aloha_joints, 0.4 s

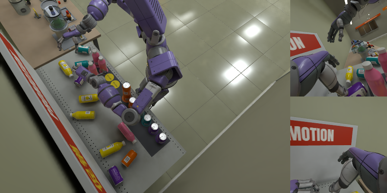R joints 117 59 -105 116 43 -38 99, 541 -115 307, 34 54 -77, 93 -11 34, 77, tips 15 1 125, 21 93 125, 4 93 126, -12 93 122. L joints 72 44 -73 112 41 -30 40, 495 -17 182, 28 -46 -84, -64 56 -52, 78, tips 15 0 124, 21 -94 126, 4 -93 125, -12 -94 121. Torso joints 529. Base. Camera 290 693 1214, -15 -40 -90, -97 22 7
[1.252, 0.763, -1.265, 1.951, 0.722, -0.522, 0.691, 0.82, 0.015, 0.000, 0.124, 0.021, -0.094, 0.126, 0.004, -0.093, 0.125, -0.012, -0.094, 0.121, 2.035, 1.021, -1.825, 2.032, 0.755, -0.660, 1.732, 0.80, 0.015, 0.001, 0.125, 0.021, 0.093, 0.125, 0.004, 0.093, 0.126, -0.012, 0.093, 0.122, 0.529, 0.000, 0.000, 0.000]

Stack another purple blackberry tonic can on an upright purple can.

[1.316, 0.555, -1.354, 1.678, 0.895, -0.640, 0.645, 0.81, 0.015, 0.000, 0.124, 0.021, -0.094, 0.126, 0.004, -0.093, 0.125, -0.012, -0.095, 0.121, 2.033, 1.021, -1.825, 2.032, 0.753, -0.660, 1.732, 0.80, 0.015, 0.001, 0.125, 0.021, 0.093, 0.125, 0.004, 0.093, 0.126, -0.012, 0.093, 0.122, 0.529, 0.000, 0.000, 0.000]
